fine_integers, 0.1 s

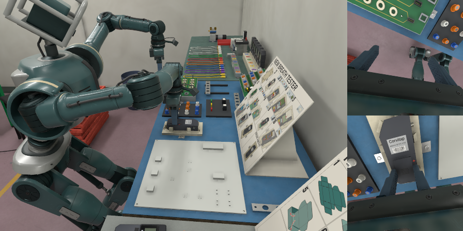R 438 20 46, 0 0 -100, -18 -98 0, 35. L 387 343 145, 0 0 -100, 0 -100 0, 110. Base. Camera 403 -881 567, 3 87 -49, 100 -6 -5
43849,2011,4636,-31251,2788,4,3526,38745,34274,14513,31414,22,9,11000,0,0,0

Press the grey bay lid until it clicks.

43883,1973,4551,-31252,2785,-6,3270,38744,34274,14512,31416,21,8,11000,21,12,2
